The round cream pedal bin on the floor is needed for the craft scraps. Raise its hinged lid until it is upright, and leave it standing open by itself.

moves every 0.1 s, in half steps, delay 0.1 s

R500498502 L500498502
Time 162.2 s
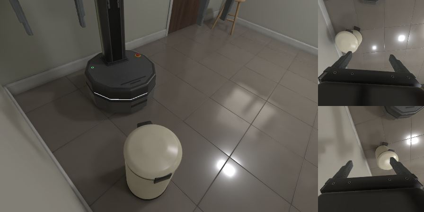C548 R443553353500600500581500559110e395525401 L550550389500600500581500559110e528515456

R500500502 L501500504
R500506502e504508499 L501506504e504506497
R500514502e504518497 L501516504e504514497
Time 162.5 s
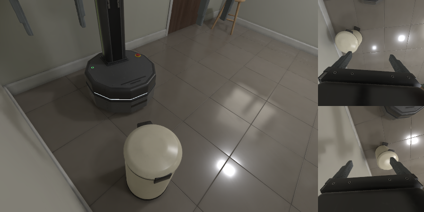C548 R443553353500600500581500559110e395525401 L550550389500600500581500559110e528516456

R500522502e504526497 L500524502e504522497
R500530502e504532497 L500530502e504528497
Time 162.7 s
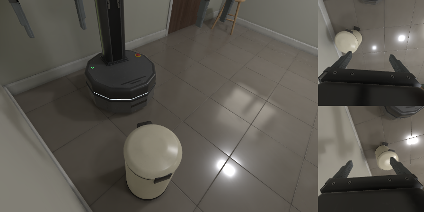C548 R443556353500600500581500559110e395528401 L550552389500600500581500559110e528519456

R498538502e504540499 L500536502e504534497
R499544504e504544501 L500544502e502540500
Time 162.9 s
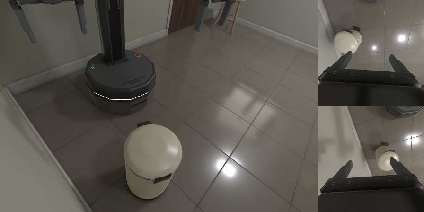C548 R443558353500600500581500559110e395530401 L550555389500600500581500559110e528521456

R501548504e505546503 L500550502e502542500
R500546502e506544501 L499548504e502540500
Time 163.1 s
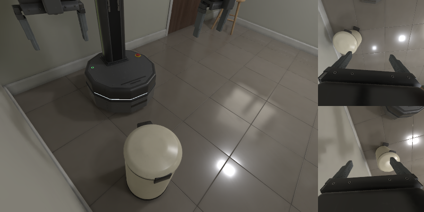C548 R443564353500600500581500559110e395535401 L550560389500600500581500559110e528526456

R500540502e504542499 L499540504e502538500
R500536502e504540497 L500536502e504536497
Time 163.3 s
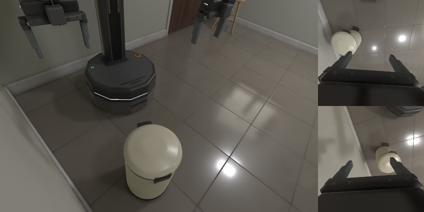C548 R443569353500600500581500559110e395540402 L550566389500600500581500559110e528530456

R500536502e504540497 L500538502e504538497
R500538502e504542499 L500540502e504538497
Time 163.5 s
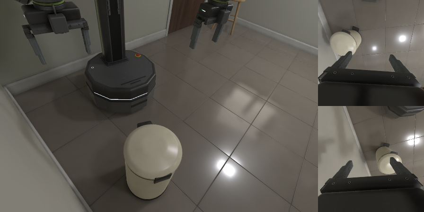C548 R443574353500600500581500559110e395545402 L550570389500600500581500559110e528535456

R500540502e504542499 L500542502e502538498
R500538502e504542499 L500538502e504538497
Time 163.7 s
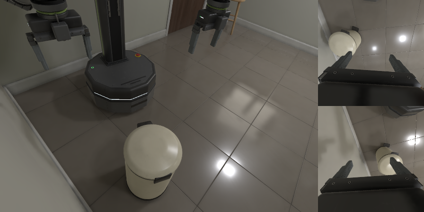C548 R443578353500600500581500559110e395549401 L550575389500600500581500559110e528540456

R500538502e504542499 L501538504e502538498
R500538502e504540499 L501538504e502538498
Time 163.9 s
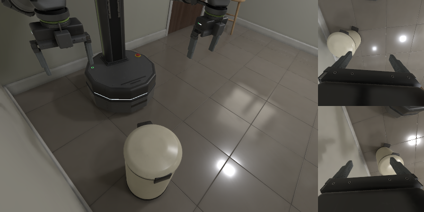C548 R443583353500600500581500559110e395554402 L550580389500600500581500559110e528544456

R500536502e504540499 L500538502e502536498
R500538502e504540499 L500540502e502536498
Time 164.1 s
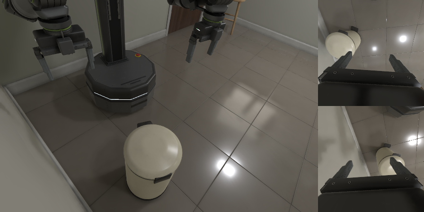C548 R443589353500600500581500559110e395560402 L550585389500600500581500559110e528551456

R500538502e504540499 L500538502e502538498
R500536502e504540497 L500536502e504538497
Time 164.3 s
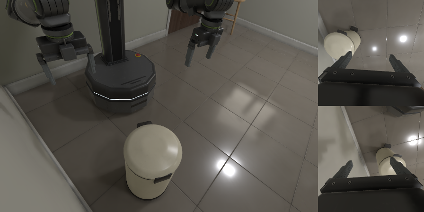C548 R443592353500600500581500559110e395563402 L550589389500600500581500559110e528553456

R500538502e504542499 L500538502e502538498
R500536502e504540499 L500538502e502538498
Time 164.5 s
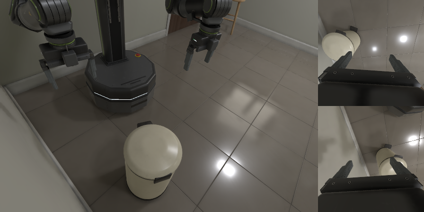C548 R443596353500600500581500559110e395567401 L550593389500600500581500559110e528557456

R500538502e504540499 L498538502e502538498
R500538502e504542499 L498540502e502538498
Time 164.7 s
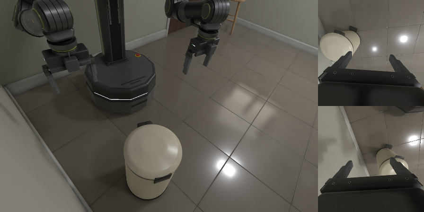C548 R443601353500600500581500559110e395572401 L550597389500600500581500559110e528562456

R500540502e502542500 L500540502e502538500
R498538502e502542500 L500538502e504538499
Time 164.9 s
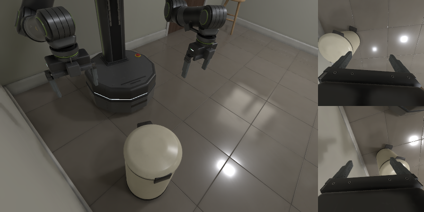C548 R443606353500600500581500559110e395578401 L550603389500600500581500559110e528569456

R498540502e502542500 L500538502e502538500
R500536502e504540499 L500538502e502538498
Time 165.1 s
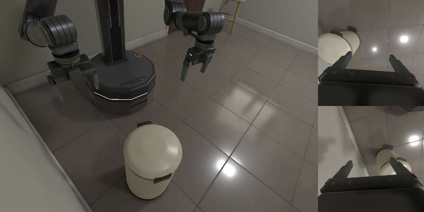C548 R443610353500600500581500559110e395581401 L550607389500600500581500559110e528571456

R500538502e504540499 L500540502e502538500
R500536502e504540499 L500538502e502538498
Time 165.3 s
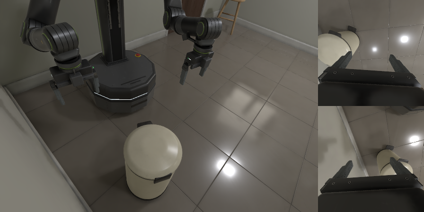C548 R443614353500600500581500559110e395585401 L550611389500600500581500559110e528575456

R500536502e504540499 L500536502e502538498
R500536502e504540497 L500536502e502538498
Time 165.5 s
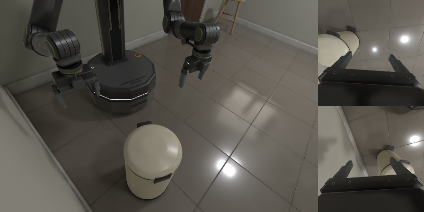C548 R443620353500600500581500559110e395592401 L550616389500600500581500559110e528582456

R500534502e504540497 L500534502e502538498
R500526502e501536494 L500528502e504536497
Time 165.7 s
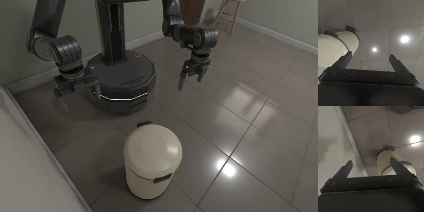C548 R443624353500600500581500559110e395596401 L550621389500600500581500559110e528587456

R500518500e501526496 L500518502e504524497
R500510500e504514497 L500510502e502512498
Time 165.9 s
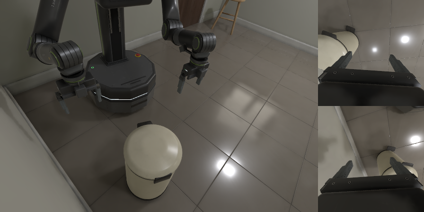C548 R443627353500600500581500559110e395599401 L550624389500600500581500559110e528590456

hold
hold
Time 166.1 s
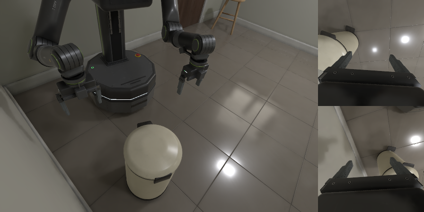C548 R443628353500600500581500559110e395600400 L550624389500600500581500559110e528590456

R515510506501504492486
R532522511501508482473
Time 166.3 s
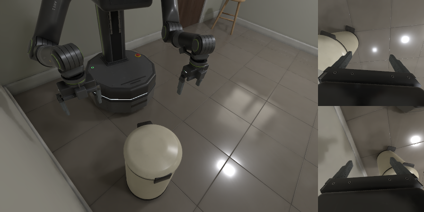C548 R444628353501600500581499559110e395600401 L550624389500600500581500559110e528590456

R545530515503510473500
R554534517505512469460
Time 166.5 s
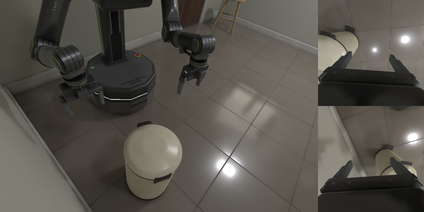C548 R447630354507600501582494557110e395601402 L550624389500600500581500559110e528590456

R558536518504514467460
R558534516502514465460
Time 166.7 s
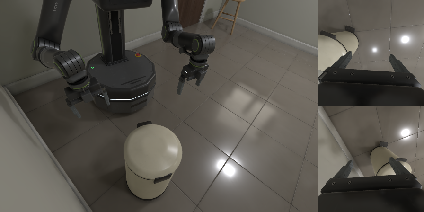C548 R454635356521598502584480551093e395604407 L550624389500600500581500559110e528590456

R556532517504514465469
R556530517504514465473
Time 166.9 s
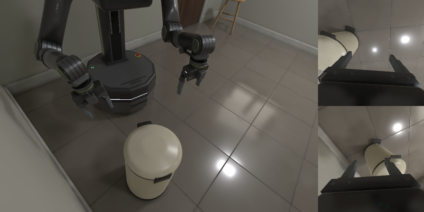C548 R459638357531595502583472548071e395605408 L550624389500600500581500559110e528590456

R554528519504514467500
R554526519504514467500
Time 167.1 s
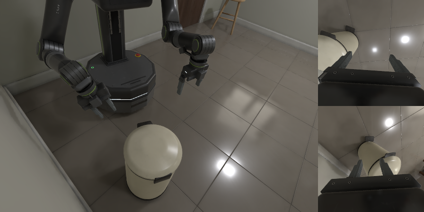C548 R465642359544590502581460543044e395607412 L550624389500600500581500559110e528590456

R554526519504516467500
R552526518504516467500
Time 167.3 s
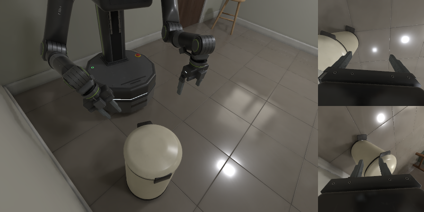C548 R471645361555584501578449537044e396610417 L550624389500600500581500559110e528590456

R552522518502516467500
R550522520503516469500
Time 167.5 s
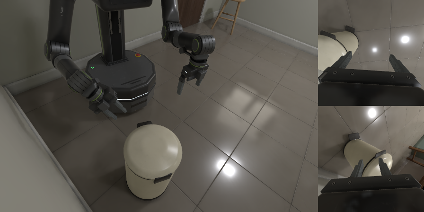C548 R477648363565576499573439532044e397612421 L550625389500600500581500559110e528590456

R542518517503514473500
R531512513503512479500
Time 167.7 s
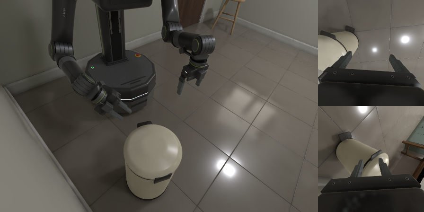C548 R483651365573568495567430526044e399614426 L550625389500600500581500559110e528590456

R517506507
R507500503499502496500
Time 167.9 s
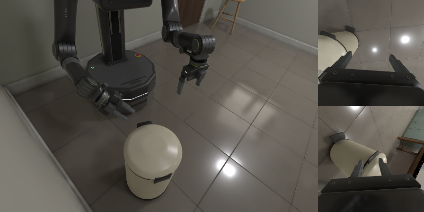C548 R487652366579561492561424522044e401616430 L550625389500600500581500559110e528590456

hold
hold
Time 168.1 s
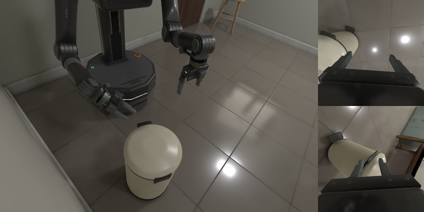C548 R487652366579560492560423522044e401616430 L550625389500600500581500559110e528590456

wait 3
R500498502
hold
hold
R530516495
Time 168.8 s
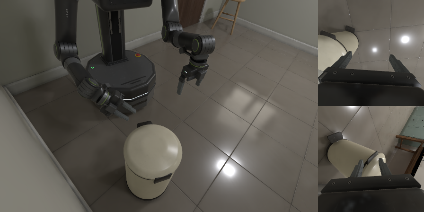C548 R487652366579560492560423522044e401616430 L550625389500600500581500559110e528590456

R556534486
R560536484
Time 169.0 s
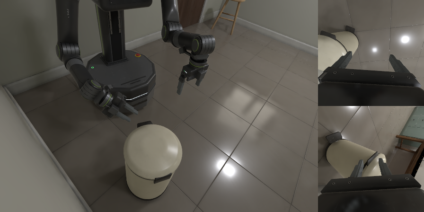C548 R491655365579560492560423522044e404616430 L550624389500600500581500559110e528590456

R549532488
R535522492500500500500
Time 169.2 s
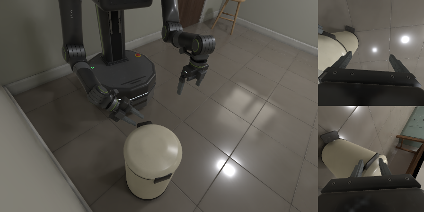C548 R498659363579560492560423522044e411617428 L550625389500600500581500559110e528590456

R522514496
R510506498
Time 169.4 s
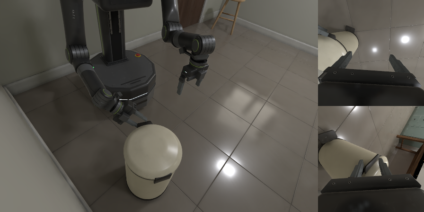C548 R501662363580560492560423522044e416617426 L550625389500600500581500559110e528590456

hold
hold
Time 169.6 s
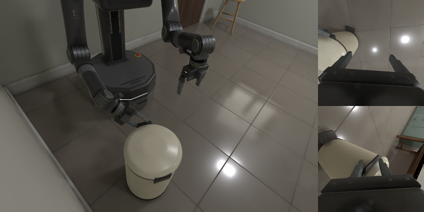C548 R502662362579560492560423522044e417617426 L550625389500600500581500559110e528590456

hold
R500486498500502500500
R501470496502504498500
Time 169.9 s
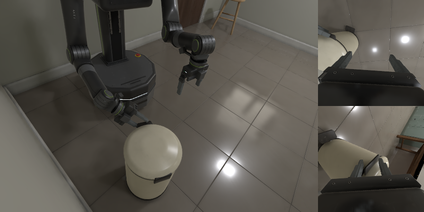C548 R502662362579560492560423522044e417617426 L550625389500600500581500559110e528590456

R501452494501508496500
R501434492501512494500
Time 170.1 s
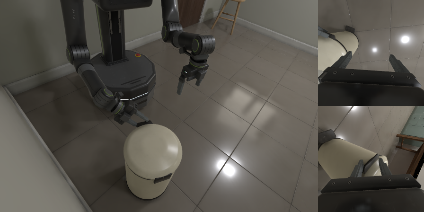C548 R502660362580560491560423520044e417617426 L550625389500600500581500559110e528590456

R504418489502516489500
R506406485504518487500
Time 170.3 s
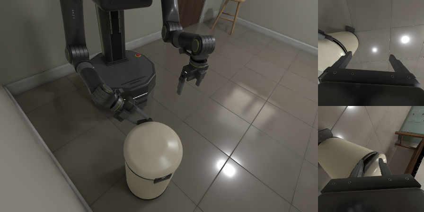C548 R502651360581557487559421516044e414617427 L550625389500600500581500559110e528590456

R508400476506520487500
R511402468506520487500
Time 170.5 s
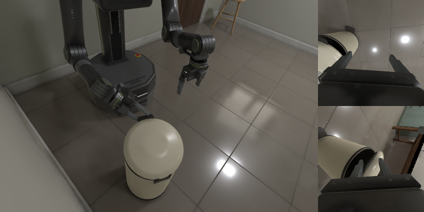C548 R503640358582554482556418510044e413616426 L550625389500600500581500559110e528590456

R514406461504520485500
R515408455504520485500
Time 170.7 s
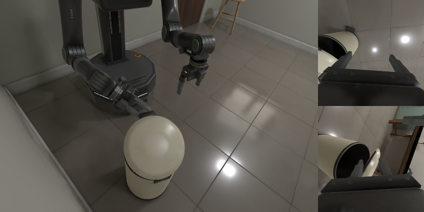C548 R504630354583550477552415504044e413615422 L550625389500600500581500559110e528590456

R516412449504520487500
R518418442504522487500
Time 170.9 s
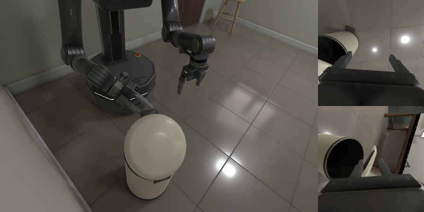C548 R505622350584547472549413500044e413614420 L550625389500600500581500559110e528590456

R521424435504522487500
R522430429504522487500
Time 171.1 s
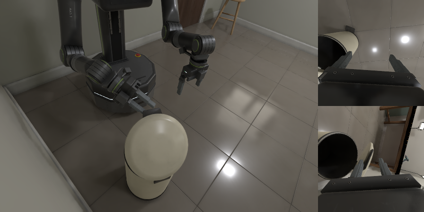C548 R508611342583543465543410493044e417611412 L550625389500600500581500559110e528590456

R524436425504522485500
R525442421504522485500
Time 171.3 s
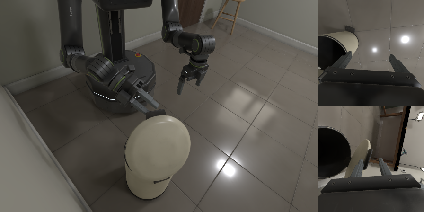C548 R510606336583540460539409489044e419609409 L550625389500600500581500559110e528590456

R528452416504522487500
R528458412504522487500
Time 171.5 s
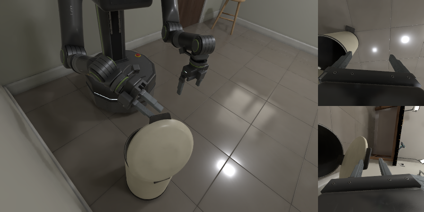C548 R513598324581535453531406484044e425603400 L550625389500600500581500559110e528590456

R528468412504522487500
R528476412504522487500
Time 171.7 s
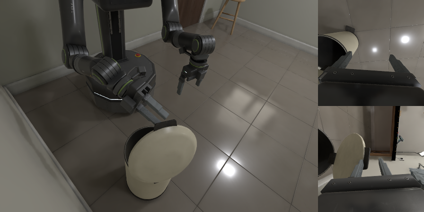C548 R516595317579533448527406481044e428601398 L550625389500600500581500559110e528590456

R525484423502518489500
R522492437503514491500
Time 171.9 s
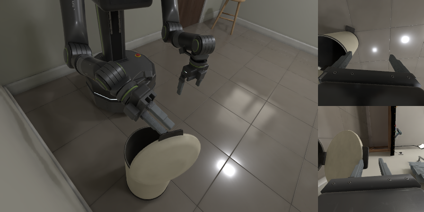C548 R519592307576530443520405477044e433596393 L550625389500600500581500559110e528590456

R515496457501510494500
R508498476501508496500
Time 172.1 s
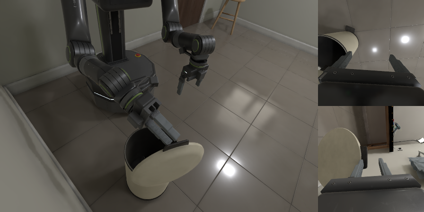C548 R522591298574528438515404475044e438591389 L550625389500600500581500559110e528590456

R503498491
hold
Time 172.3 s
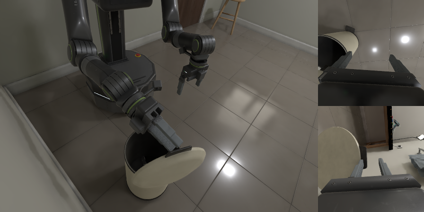C548 R522591296572527437513404474044e439590388 L550625389500600500581500559110e528590456

R500498502
hold
